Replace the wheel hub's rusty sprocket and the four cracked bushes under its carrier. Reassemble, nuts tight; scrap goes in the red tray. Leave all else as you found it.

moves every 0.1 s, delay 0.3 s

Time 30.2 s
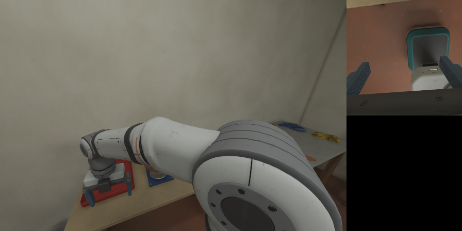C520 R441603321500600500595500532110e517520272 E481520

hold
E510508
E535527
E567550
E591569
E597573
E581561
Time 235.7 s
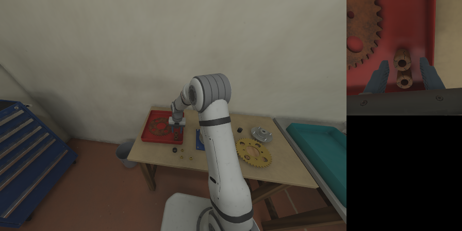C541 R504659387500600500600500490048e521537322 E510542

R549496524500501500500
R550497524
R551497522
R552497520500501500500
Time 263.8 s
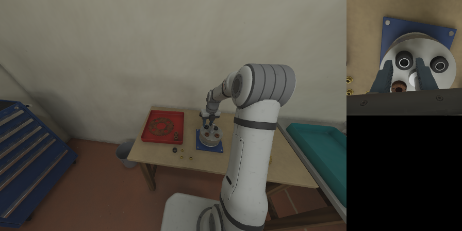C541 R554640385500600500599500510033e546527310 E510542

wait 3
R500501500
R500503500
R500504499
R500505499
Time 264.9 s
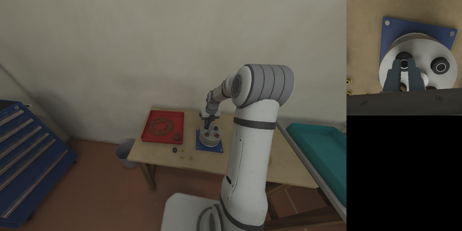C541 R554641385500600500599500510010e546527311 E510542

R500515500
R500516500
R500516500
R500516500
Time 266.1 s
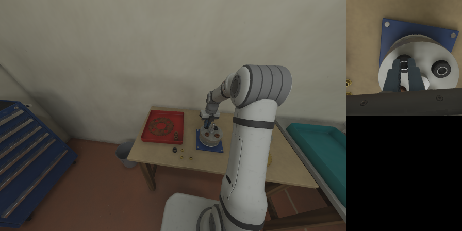C541 R554643386500600500600500510010e546528312 E510542

R500491498
R501479497500501500500
R503465495
R507458491500502500500
R513463482
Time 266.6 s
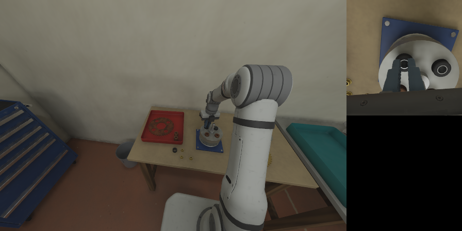C541 R554642385500600500600500510013e546528311 E510542

R519474474500502500500
R522493470
R522511471500502500500
R517529477
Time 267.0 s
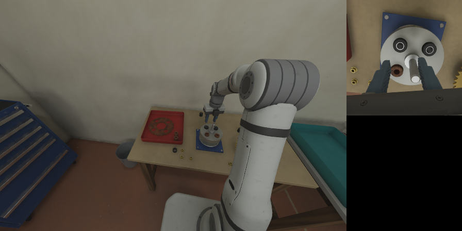C541 R557626381500600500600500508042e546522301 E510542

R512540485499502500500
R506540492
R502533497500501500500
R500523499
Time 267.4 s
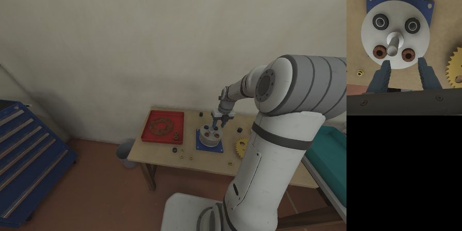C541 R565627370500600501600500505042e548519294 E510542

R500515499
R500507500
hold
hold
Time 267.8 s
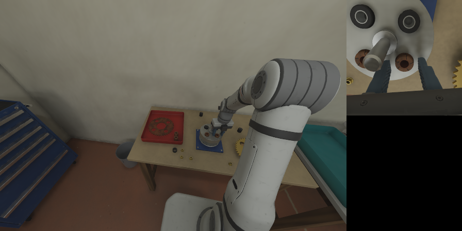C541 R567644367500600500600500504042e551522301 E510542

R500501500500500500460
R500501500500500500460
R500501500500500500460
R500501500500500500460
hold
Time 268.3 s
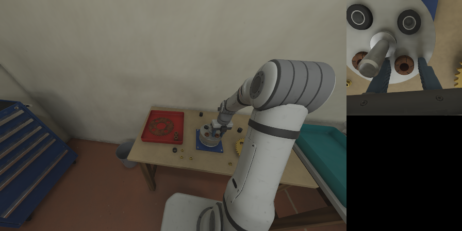C541 R567645367500600500600500504042e551523301 E510542

hold
hold
hold
hold
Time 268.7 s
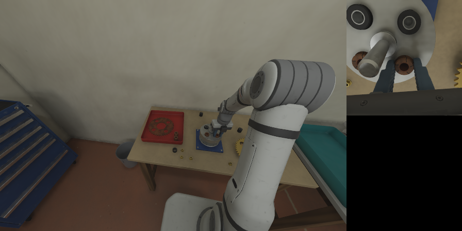C541 R567645367500600500600500504028e551523302 E510542

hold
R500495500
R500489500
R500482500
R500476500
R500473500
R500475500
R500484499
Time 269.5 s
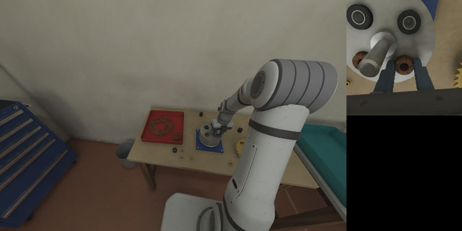C542 R567644366500600499600500504028e551522300 E510542

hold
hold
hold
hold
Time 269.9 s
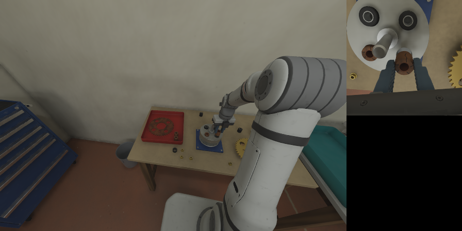C541 R568636367500600501600500504028e550520296 E510542

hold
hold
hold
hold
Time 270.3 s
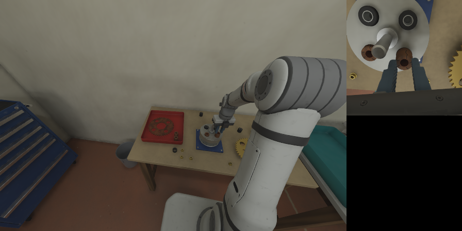C541 R568636367500600500600500504022e550520296 E510542

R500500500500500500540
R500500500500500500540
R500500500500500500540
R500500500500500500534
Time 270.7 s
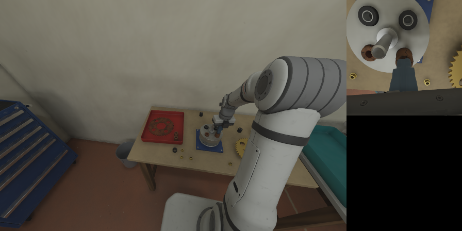C541 R567636367500600500600500504000e550520296 E510542

hold
hold
hold
hold
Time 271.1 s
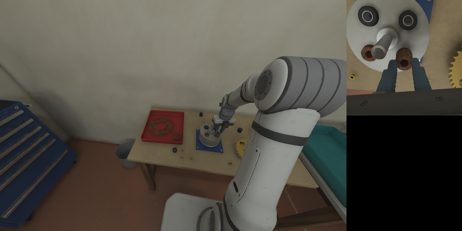C541 R567636367500600500600500504027e550520296 E510542

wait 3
R500499500
hold
R500499500
hold
hold
R500506499
R500512499
R500515500
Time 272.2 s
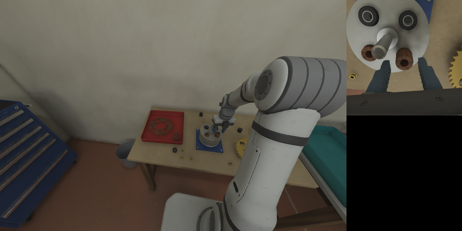C541 R567636367500600500600500504043e550520296 E510542

R500515500
R500513500
R500509500
R500504500
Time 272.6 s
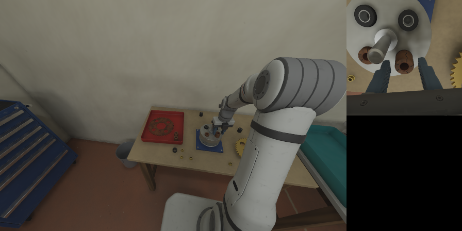C541 R567640367500600500600500504043e550521298 E510542

hold
hold
R500500500
R500500500500500500460
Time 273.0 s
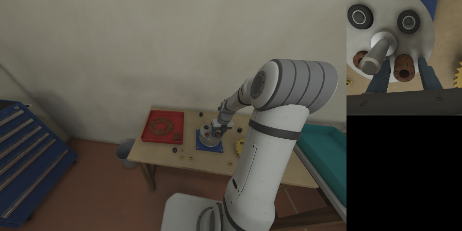C541 R567644367500600500600500504043e551522301 E510542

R500500500500500500460
R500500500500500500460
R500500500500500500466
hold
hold
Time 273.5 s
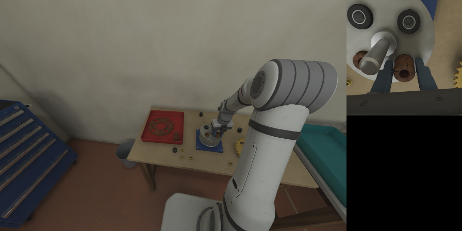C541 R567645367500600500600500504034e551522301 E510542

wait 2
R500495500
R500490500
R500485500
R500486499
R500493500
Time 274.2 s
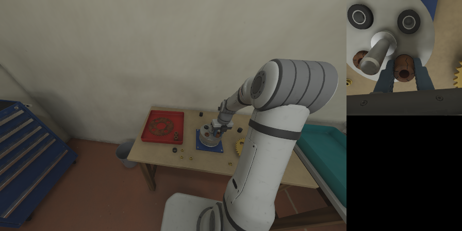C541 R567644367500600500600500504028e551522300 E510542

hold
hold
hold
R495492499
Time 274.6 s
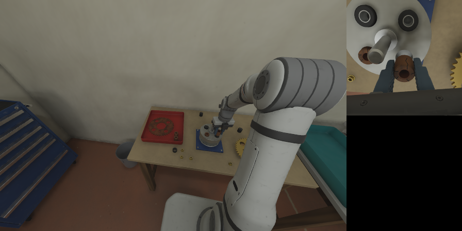C541 R567639367500600500600500504028e550521298 E510542

R488486499500501500500
R474488498500502500500
R462497498
R453506500500502500500
R450511502500502500500
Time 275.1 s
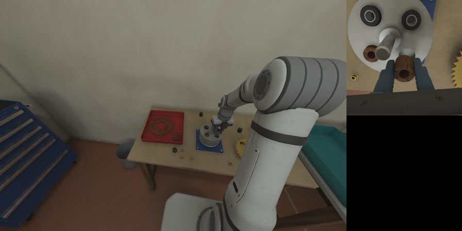C541 R565637367500600500600500503028e549520296 E510542

R450515506500502501500
R451515510500503501500
R453515516
R455516521500502501500
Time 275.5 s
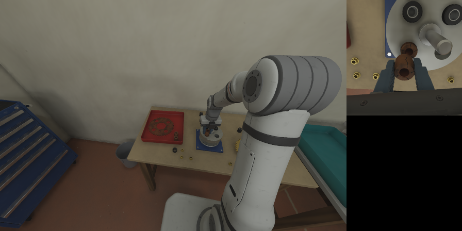C541 R547638367501600500600499500028e542519296 E510542

R458516527500502501500
R461515531500503500500
R465515535500503500500
R468517537501502501500
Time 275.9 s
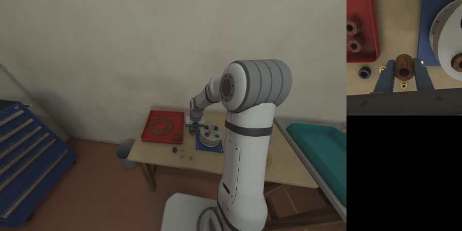C541 R527645373500600500600500496028e534524305 E510542

R472521536501502501500
R476525531501502500500
R485528521
R494529510500501501500
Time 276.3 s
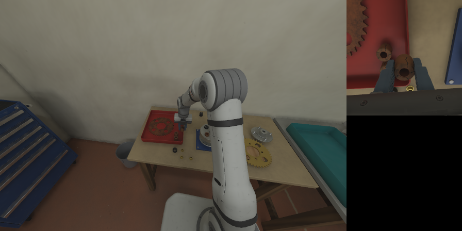C541 R511652387500600499600500493028e526533318 E510542

R499523503500501501500
R500516500
R500507499
hold
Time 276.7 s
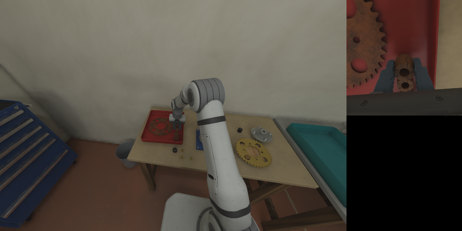C541 R504663397500600499600500490028e521544328 E510542

R501502500
hold
hold
R500504500
R500506500
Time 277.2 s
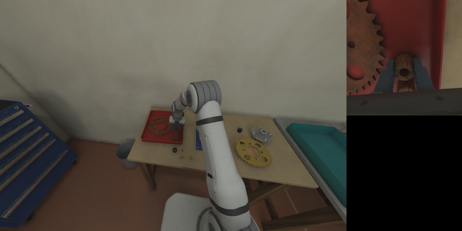C541 R504667397500600500599500490028e521546330 E510542

R500500500
hold
hold
hold
hold
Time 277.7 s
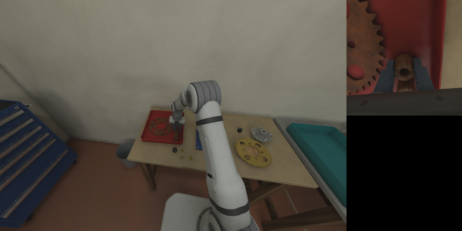C541 R504667397500600499599500490028e521546330 E510542

hold
R501500500500500500516
hold
hold
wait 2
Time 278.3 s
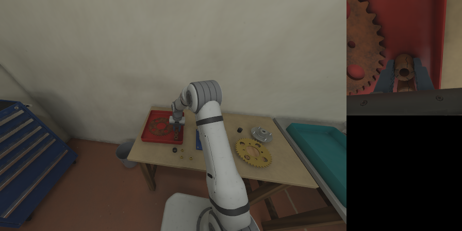C541 R504667397500600500599500490028e521546330 E510542

hold
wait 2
R500490500500500500504
R502480501
R510475508
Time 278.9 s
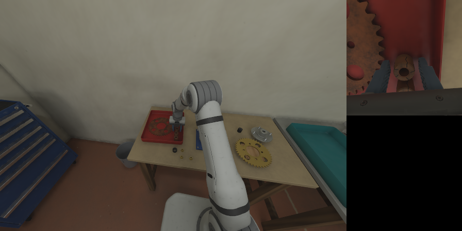C541 R504667397500600500599500490044e521546330 E510542

R520476517500501500500
R530483525
R536489529500501500500
R539494532
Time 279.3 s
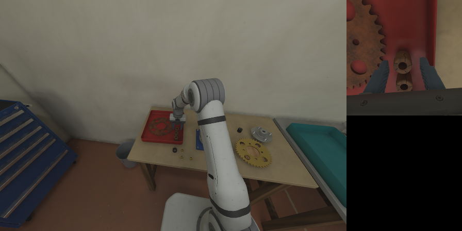C541 R505662398500600500600500490048e523543328 E510542

R540495533500501499500
R540496533
R539495532501501500500
R539495532501501500500
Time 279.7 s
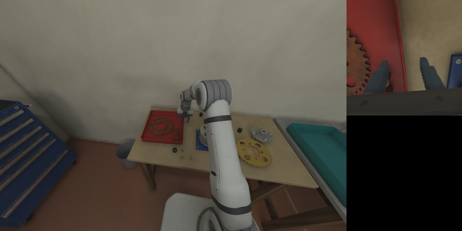C541 R520655410499600500599501489048e530547332 E510542

R540495533
R540496533500501500500
R539497532500502500500
R535500529
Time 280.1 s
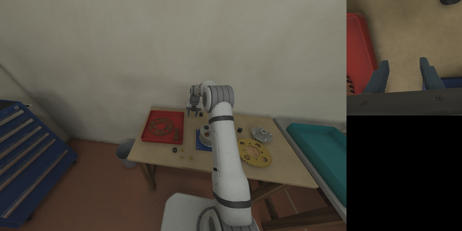C541 R537653424500600500599500487048e538556340 E510542

R530505526
R520511517
R510513508
R503508502
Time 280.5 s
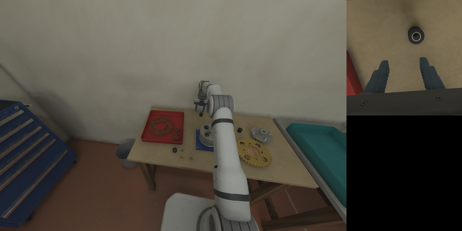C541 R552652437499600499599500485048e547572348 E510542

hold
hold
hold
hold
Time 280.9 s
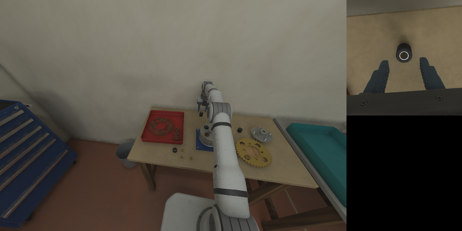C541 R559656443500600500599500485048e550582352 E510542

R500510502
R500520503
R500522503
R500515501
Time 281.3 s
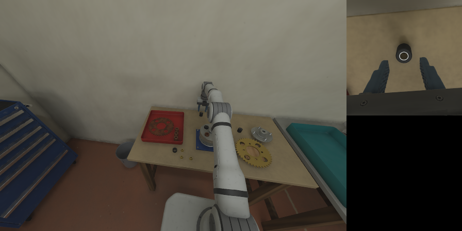C541 R559657443500600500599500485048e550582352 E510542

R500507499
hold
R500500500
hold
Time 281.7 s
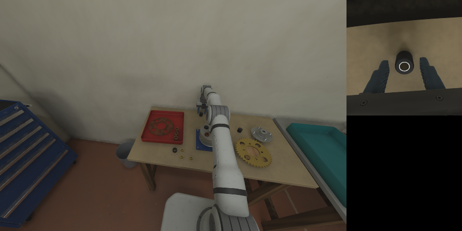C541 R559665444500600500599500485048e550588353 E510542

R500500500500501500460
R500500500500501500460
R500500500500500500460
R500500500500500500460
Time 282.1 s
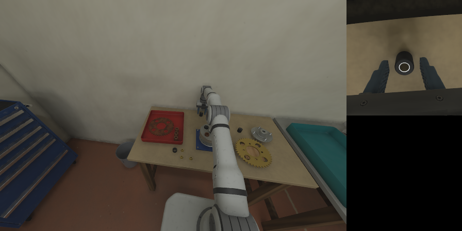C541 R559665444500600500599500485048e550588353 E510542

R500499499500500500464
hold
hold
hold
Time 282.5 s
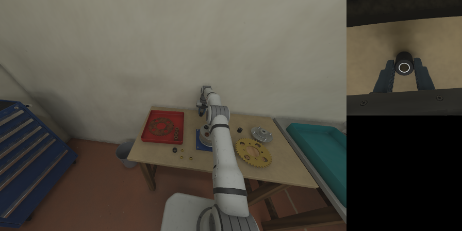C541 R559665444500600500599500485029e550588353 E510542

R500489498
R501478494500499500500
R502468482500498500500
R504465469500498500500
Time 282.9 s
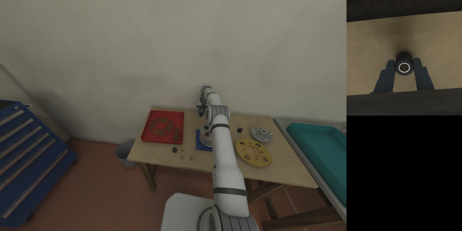C541 R559665443500600500599500485028e550587353 E510542

R504463460500497500500
R504464457500497500500
R504466456499497500500
R505466456499498500500
